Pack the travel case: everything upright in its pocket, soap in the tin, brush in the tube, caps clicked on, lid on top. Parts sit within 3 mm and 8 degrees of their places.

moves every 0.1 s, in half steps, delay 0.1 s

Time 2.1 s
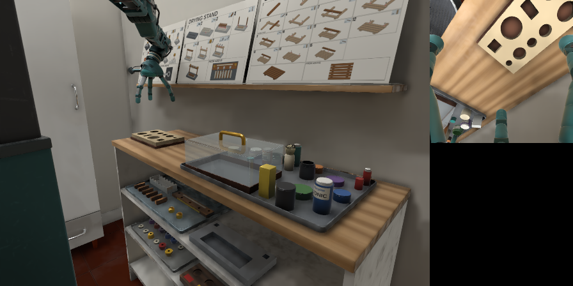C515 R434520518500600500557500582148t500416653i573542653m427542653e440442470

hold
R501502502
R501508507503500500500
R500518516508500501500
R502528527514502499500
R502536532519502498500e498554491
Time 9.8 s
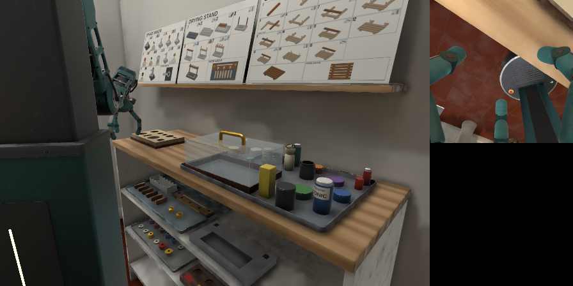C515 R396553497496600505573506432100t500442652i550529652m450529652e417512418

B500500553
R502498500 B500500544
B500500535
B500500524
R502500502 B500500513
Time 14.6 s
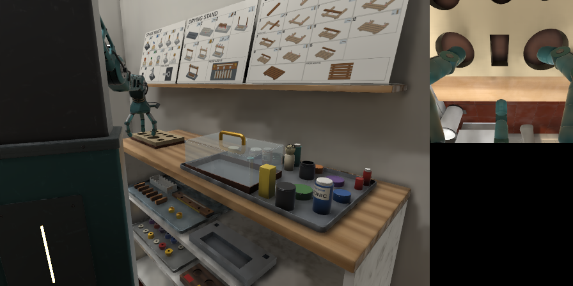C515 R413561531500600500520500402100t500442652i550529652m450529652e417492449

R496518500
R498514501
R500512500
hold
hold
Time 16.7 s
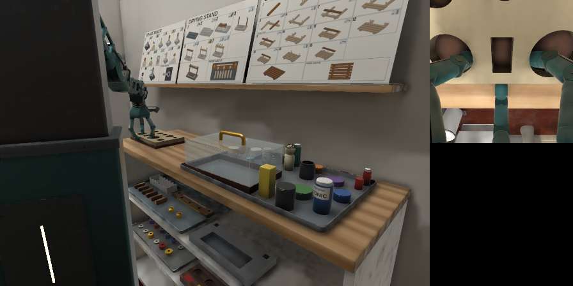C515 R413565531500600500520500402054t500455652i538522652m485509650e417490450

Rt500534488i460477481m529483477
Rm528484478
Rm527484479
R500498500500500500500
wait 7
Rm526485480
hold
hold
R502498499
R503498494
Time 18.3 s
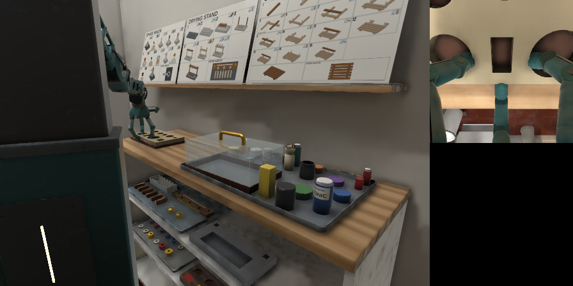C515 R412566531500600500520500402051t500457652i537521652m486508649e417491450

R510498484
R516498474
R523498463
R528498454m525485481
R533498447
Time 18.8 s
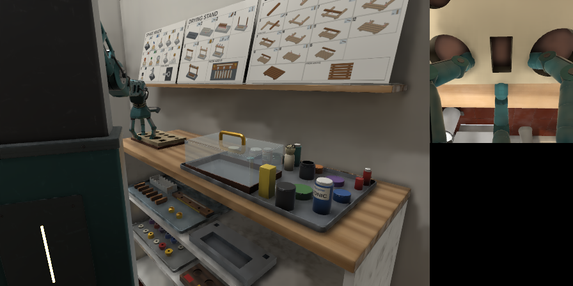C515 R416565525500600500521500402051t500456652i537521652m487508649e418499442

R536498443i462477481m525485482
R538498439i462477481
R538498435i462477480m525485482
R541498431i462476480m525485482
R541498431i462476480
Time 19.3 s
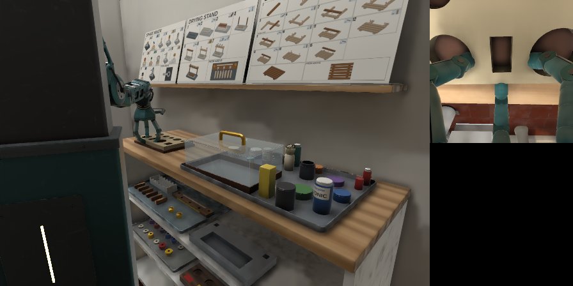C515 R426565509500600500521500402051t500456652i537521652m487508649e422509426

R541498431i462476480
R541498431i462476480m524485482
R540498434i462476480m524485482
R537498438i462476480m524485482
R536498443i462476480
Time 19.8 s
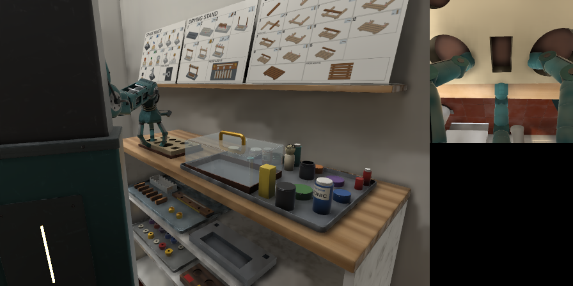C515 R436565493500600500521500402051t500456652i537521652m487508649e423514411

R533498447i462476480
R528498454i462476480
R523498461i462476480m524485483
R518498470i462476480m524485483
R514498479i462476480m524485483
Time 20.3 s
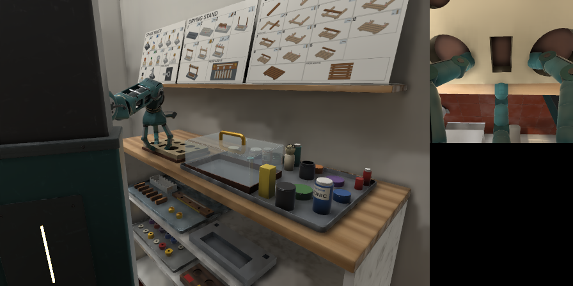C515 R442565482500600500521500402051t500456652i537521652m487508650e423516403

R509498486i462476480m524485483
Ri462476480m524485483
Ri462476480m524485483
R500498500500504500500i462475480m523485483
Ri462475480m523485483
Ri462475480m523485483
Rt500517496i479486493m513492493
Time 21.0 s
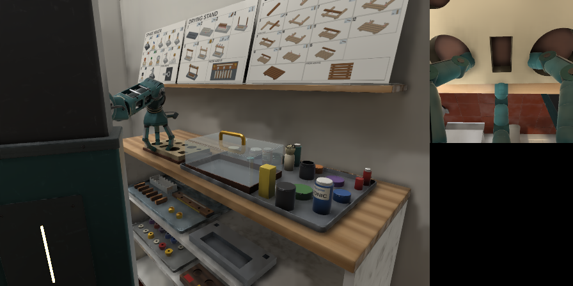C515 R443565480500600500521500402052t500456652i537521652m487508650e423517402

Rt500499500i499500500m501500500
Ri501500500m499500500
Rt500499500i501501500m499501500
Rt500499500i501500500m498501500
Rt500498500i501501500m498501500
Rt500492500i507504500m487508501
Rt500485500i512507500m477513501
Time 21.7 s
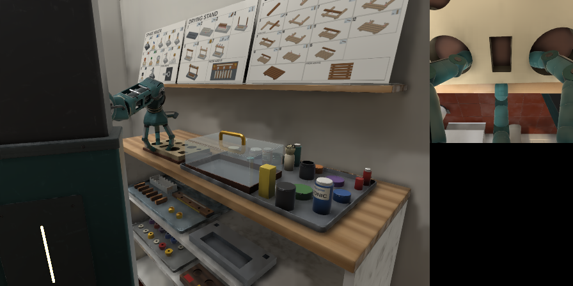C515 R443565480500600500520500402062t500451652i541523652m482510651e423517402

Rt500484500i514508500m470517502
Rt500491500i509505500m476514501
Rt500499500i503501500m485509500
Rt500503500i498499500
R500496500t500504500
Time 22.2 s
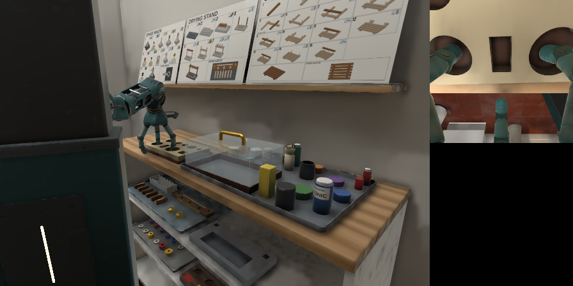C515 R443565480500600500520500402103t500438652i552530652m451528652e423517402

R502490499t500504500
R500484500
R500478500t500501500
R506474495500502500500
R520472483499508498500
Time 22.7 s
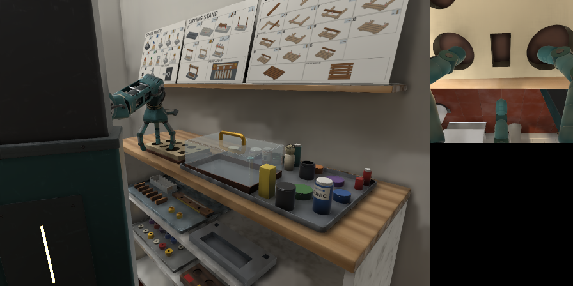C515 R444561480500600500519500402100t500442652i551529652m450529652e423517402

R537468467499516498500
R551458455502522499500
R562452447502526499500
R569450441501530497500
R572450440501530497500
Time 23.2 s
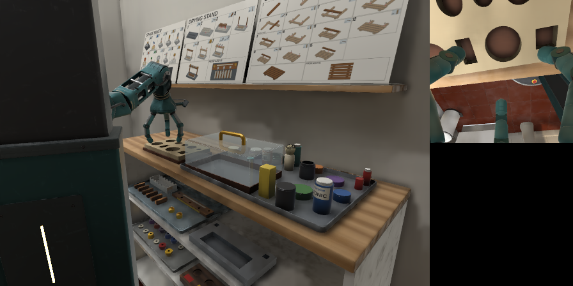C515 R457550468501600502499502400100t500442652i551529652m450529652e424517398

R574452439501530497500
R576456438501532497500
R577460437501532497500
R577464435502532499500
R578470434502532499500
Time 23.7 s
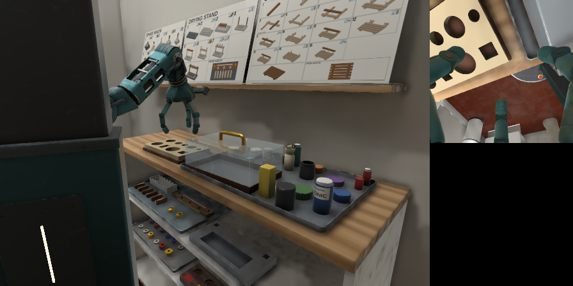C515 R477539452503600503471504404100t500442652i551529652m450529652e428517396

R579476431502532499500
R579480431502532499500
R579482431502534499500
R580488433502534499500
R580490433502532499500
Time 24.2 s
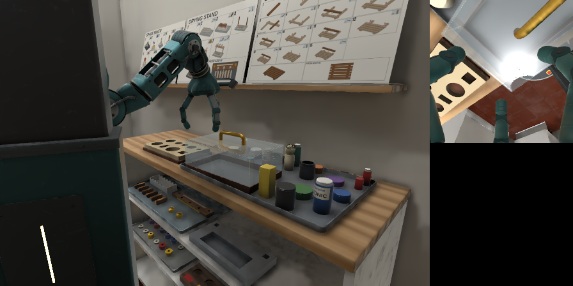C515 R497534434504600505444507417100t500442652i551529652m450529652e436516395

R576494438502530499500
R562494447501526497500
R545496461501518497500
R526498477501512497500
R511500492
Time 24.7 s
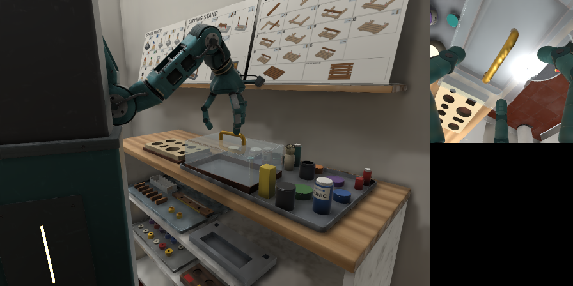C515 R512533422506600506429509430100t500442652i551529652m450529652e443514393

R502500499
hold
hold
hold
R499502503t500502500i497498500m503498500
R498504505499498503500t500508500i493496500m508496500
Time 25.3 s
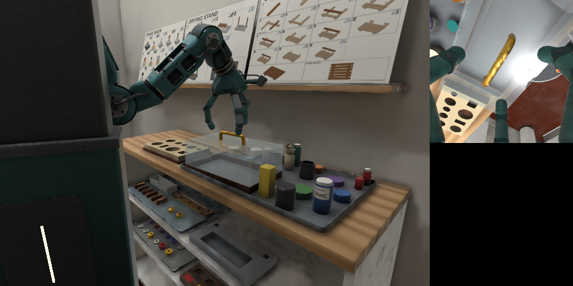C515 R512533422507600506429509430099t500442652i550529652m450529652e443514393

R498504505t500511500i489494500m511494500
Rt500511500i489494500m511494500
R500502500t500511500i490494500m510494500
Rt500511500i490494500m510494500
R500504500t500512500i490494500m510494500
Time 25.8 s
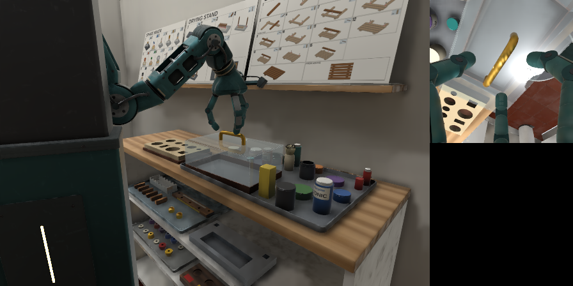C515 R512533423505600506429508430066t500458652i536521652m465520652e443514394

R500506500t500512500i490494500m510494500
R499520503t500512500i490494500m510494500
R498534505500498500500t500502499i496498499m503498499
R498536505t500512496i484491494m516491494
R499528503t500504500i497498500m503498500
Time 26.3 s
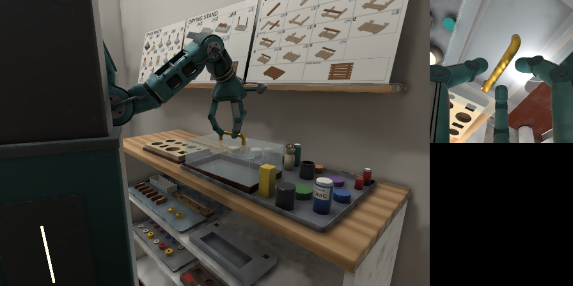C515 R512539424505600506430508429037t500472651i523513651m478513651e440515393

R500514500t500502501i498499501
Rt500498501i501501501m499501501
Rt500511496i485492493m515492493
R500500500t500501501i501501501m499501501
Rt500503499i497498499m503498499
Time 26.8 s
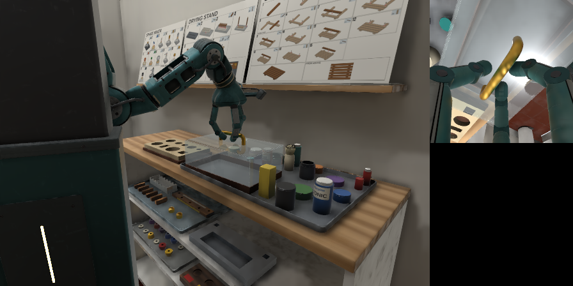C515 R512541424505600506430508429015t500482650i513507648m488507648e439515393

R500502500t500497503i504502504m496502504
R500504500t500502501i500500502m500500502
R500504500i500500502m500500502
Rt500504501i497498501m503498501
Rt500505500i496498500m504498500
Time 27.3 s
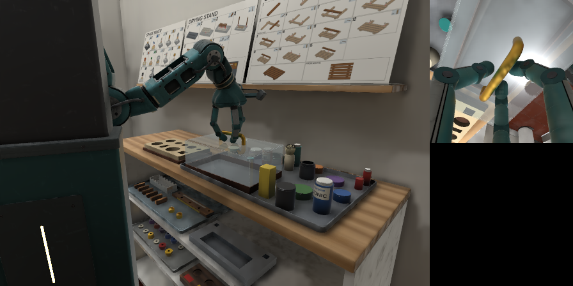C515 R512542424505600506430508429020t500481652i516509652m485509652e439515393

Rt500505500i496497500m504497500
Rt500506500i495497500m505497500
Rt500505500
Rt500501500i495497500m505497500
Ri495497500m505497500
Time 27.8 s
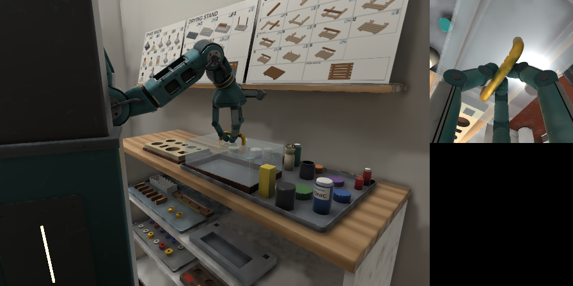C515 R512542424505600506430508429006t500487653i510506653m491505653e439515393

Ri495497500m505497500
Rt500506498i494497497m506497497
Rt500517492i481489486m519489486
R498498501t500526483i470483472m530483472
R492490506t500528480i467481467m533481467
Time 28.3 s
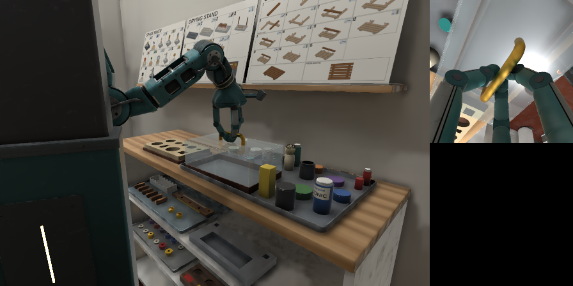C515 R512542424505600506430507429000t500491651i506503652m495503652e439515393

R483476511502498499500t500528480i467481467m533481467
R471460522502496499500t500526482i467481468m533481468
R456448532501494502500
R442442549501490502500
R431442563500484500500
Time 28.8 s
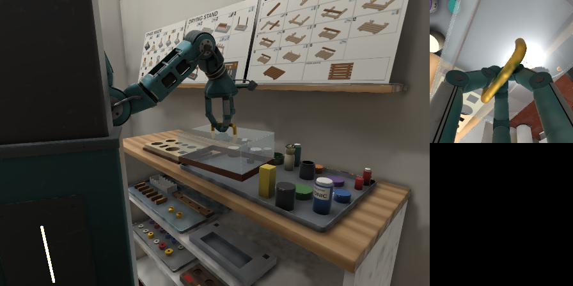C515 R503532431505600507433508426000t500492651i505503651m495503651e438515395

R426454575500478500500
R423466581500474500500
R424480587500472500500
R428486592502470499500
R432492594502470499500
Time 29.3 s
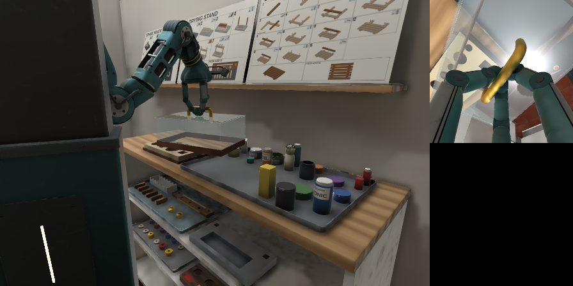C515 R484525452504600507452508413000t500492651i505503651m495503651e436515402

R435496595502470499500
R436500597503470501500
R436500597503470501500
R436502597502470499500
R437502599502470499500
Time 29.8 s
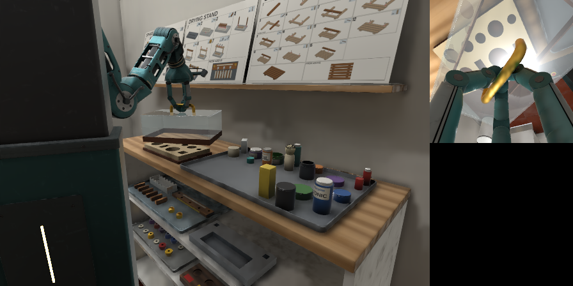C515 R467526477503600508476509403000t500492651i505503651m495503651e434512413

R437504599502470499500
R438504598502472499500
R438504598502472499500
R438504598504472498500
R437506596504472498500
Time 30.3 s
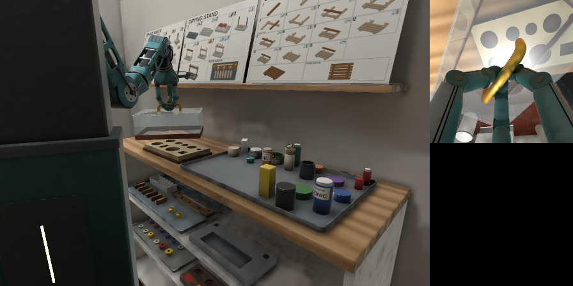C515 R450528502502600509502508400000t500492651i505503651m495503651e431507427

R437506596504472498500
R437506596504472498500
R437506596504472500500
R441506594504472500500
R444506588504476500500
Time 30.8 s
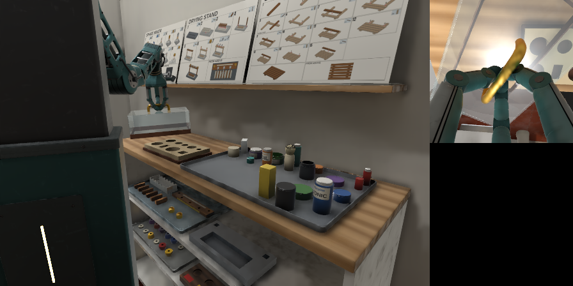C515 R434531527501600510527509404000t500492651i505503651m495503651e427497443

R457504568504482498500
R470502545502486499500
R487498523503492501500
hold
hold
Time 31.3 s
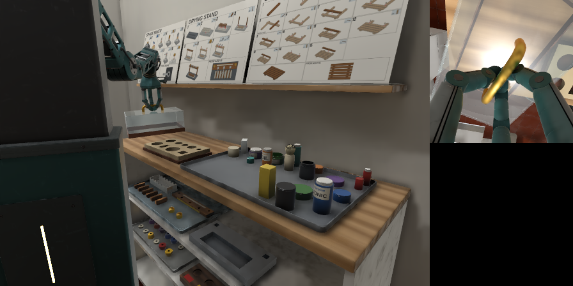C515 R427532538500599511537510408000t500492651i505503651m495503651e425489451

hold
hold
R500496500
hold
R500494500
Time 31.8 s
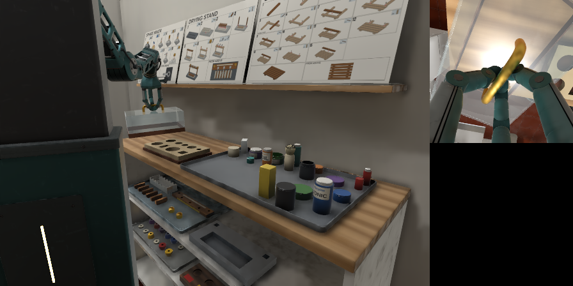C515 R427532538500599511537510408000t500492651i505503651m495503651e425489451

R500494500
hold
hold
R501524502496500502500
R503552505494500505500
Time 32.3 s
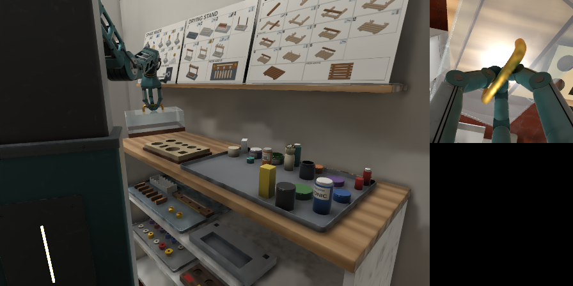C515 R427533538499599510537510408000t500492650i505503651m495503651e425489451

R502556504
R501538502
R500520500
R499508498
R499500498
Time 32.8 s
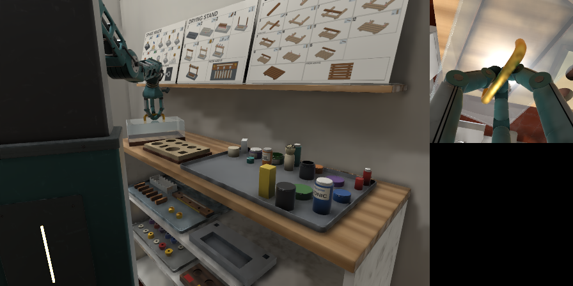C515 R427543539497600508537509407000t500492650i505503651m495503651e426488452

hold
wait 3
R500500500t500521486i472484474m528484474
Rt500500496i494496491m506496491
Rt500478502i522512501m478513501
Rt500471503i532518502m472516502
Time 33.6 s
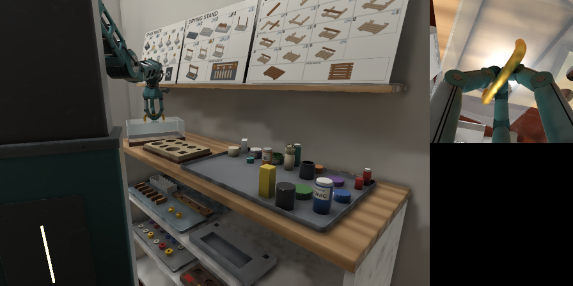C515 R427544539497600508537509407003t500488649i508504649m493504649e426488452

Rt500469503i531518503m470518503
Rt500481501i519511501m481511501
Ri510506500m487508500
R499504498t500497500i506503500m491505500
Rm493504500
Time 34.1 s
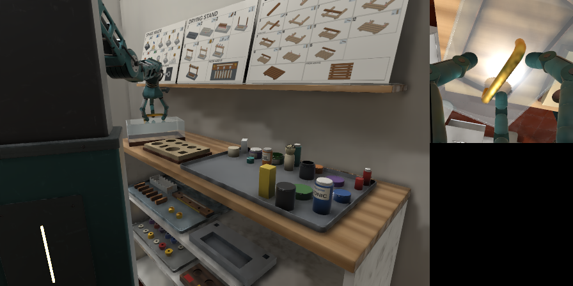C515 R427543539497600509537509407071t500457653i539522652m463522652e426487452

Rm495503500
Rm496502501
hold
Ri500500501m498501501
Ri498499500m499501501
hold
Ri497498500m500500501
hold
Rm500500501
R499500498m501500501
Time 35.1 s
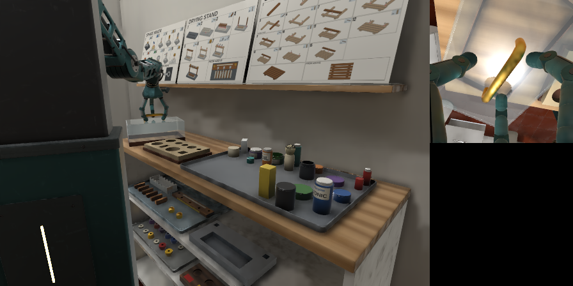C515 R427543539497600508536509407072t500457653i537522652m461523652e426487452

R499494498
R500486496
R499476489502502499500m501499500
R500468475502504499500m501499499
R503458458502506499500
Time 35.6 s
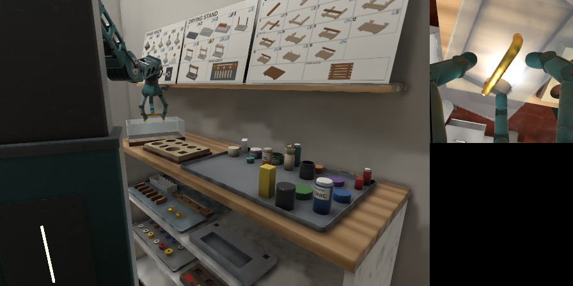C515 R427538536498600509535510407071t500457653i537522652m462522653e426491449

R514456441500506500500
R527462423497508499500
R539474410496510500500
R545486404496510500500
R546494403494508501500
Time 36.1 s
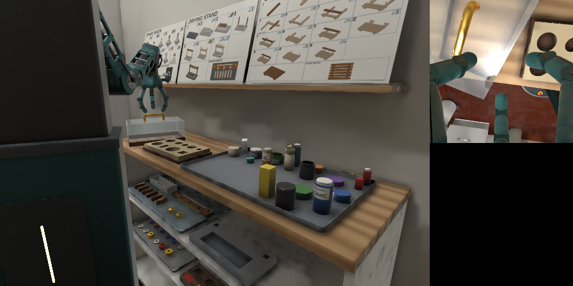C515 R434530516499600509528509405070t500457653i537521652m462522652e428502436

R546500402494508501500
R545504402494510501500
R545506402494510501500
R546508402493508499500
R546508402493508499500
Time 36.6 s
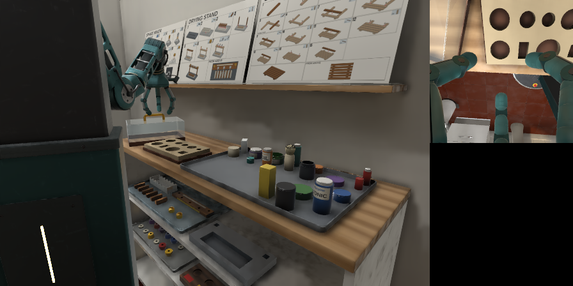C515 R446530491499600506521506402070t500457653i537521652m462522652e430511420

R545510400495508498500
R543510401496510500500
R540510404496508500500
R539508410495508498500
R533508424495506498500
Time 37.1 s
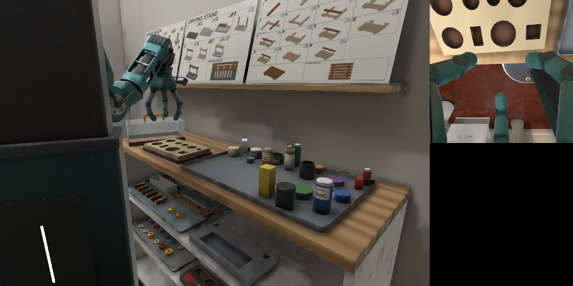C515 R456533466500600503513503401070t500457653i537521652m462522652e429516404

R524506442496506500500
R515504465
hold
hold
hold
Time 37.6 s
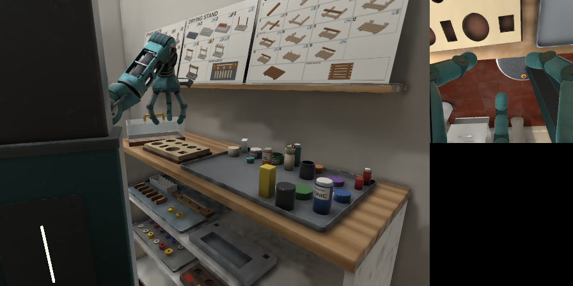C515 R460533458500600501511501401070t500457653i537521652m462522652e428516400

hold
hold
B500500495
B500500486
B500500474
R502500499 B500500463
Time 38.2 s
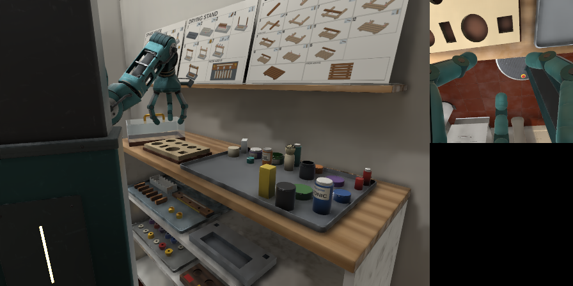C515 R462533457500600501508501400070t500457653i537521652m462522652e429516400

B500500453
B500500445
B500500437
B500500430
R502500499 B500500424
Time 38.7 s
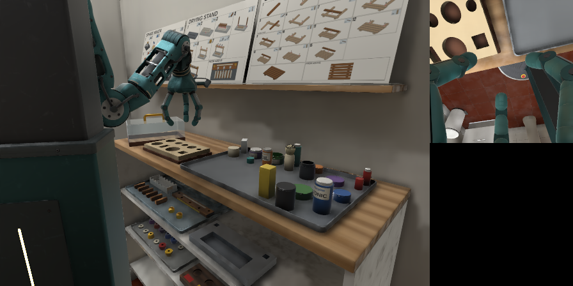C515 R478533448500600501489501401070t500457653i537521652m462522652e436516398

B500500421
B500500417
B500500416
B500500416
B500500418
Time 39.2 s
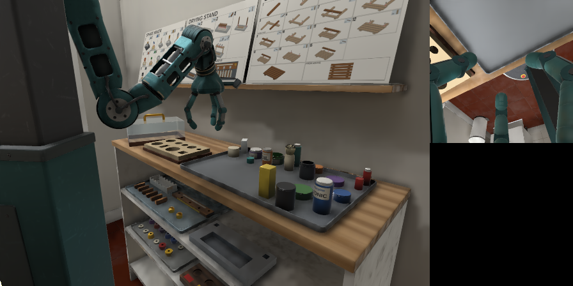C515 R499533428500600501461501408070t500457653i537522652m462522652e444516393

B500500420
B500500425
B500500431
B500500439
B500500447
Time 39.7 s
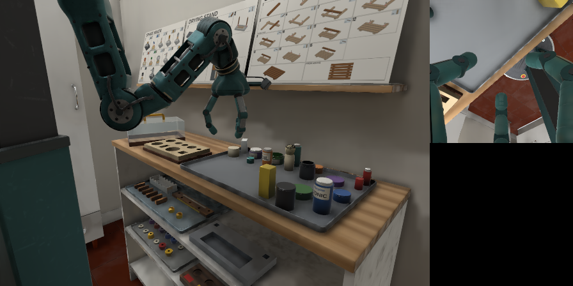C515 R512533406500600501438501422070t500457653i537522652m462522652e450516387

B500500456
R500500502 B500500465
B500500476
B500500487
R498500502
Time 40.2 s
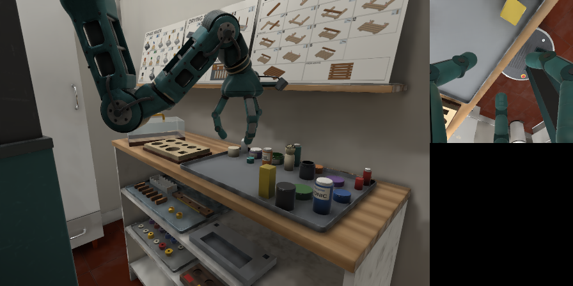C515 R517533394500600501428501431070t500457653i537522652m462522652e452516384

hold
hold
hold
hold
hold
R500510500e500510500
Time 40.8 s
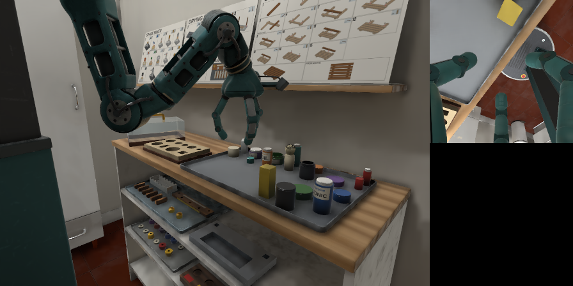C515 R516533394500600501428501431070t500457653i537521652m462522652e451516384

R500526500e500526500
R500542500e498540500
R500552500e496544501
R500552500e494544501
R500546500e498544500
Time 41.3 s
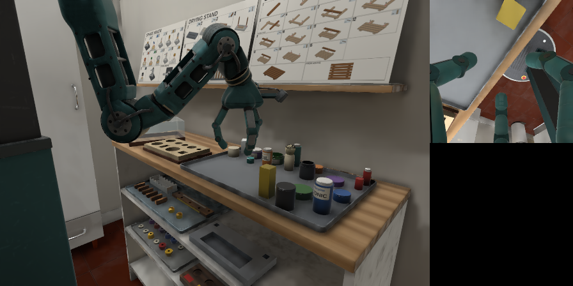C515 R516543394500600501428501431070t500457653i537521652m462522652e450526384

R500534500e506542499
R500518500e510530500
hold
hold
hold
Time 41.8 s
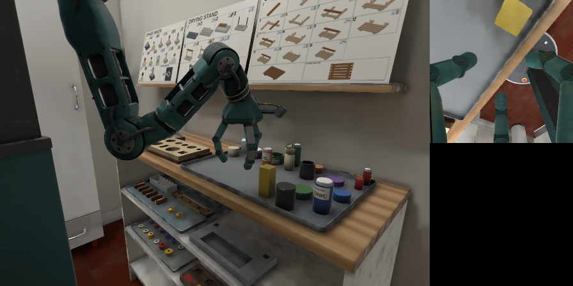C515 R516549394501600501428501431070t500457653i537522652m462522652e452532384

hold
R492498488500502500500
R482494476
R472492461500504500500
R470490454498504502500
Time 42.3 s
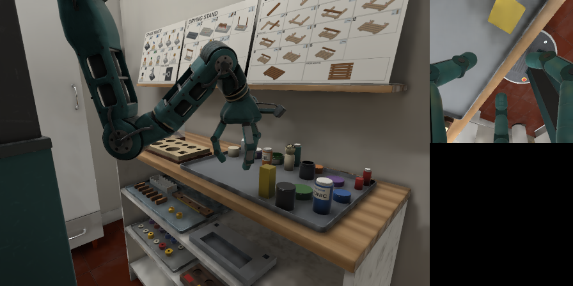C515 R514548391500600501427501432070t500457653i537521652m462522652e449532383

R473492459498504502500
R479494470500504502500
R488498486
R497500495
R500500500
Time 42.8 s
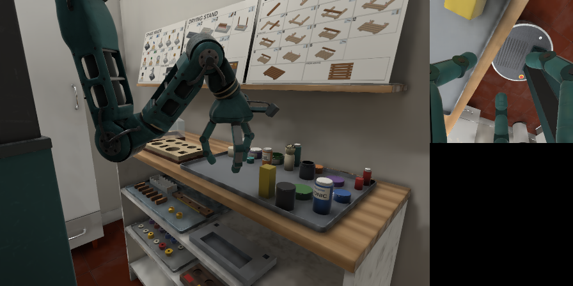C515 R509546383500600501425500434070t500457653i537521652m462522652e447532382

hold
hold
hold
R500500498
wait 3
R500530500
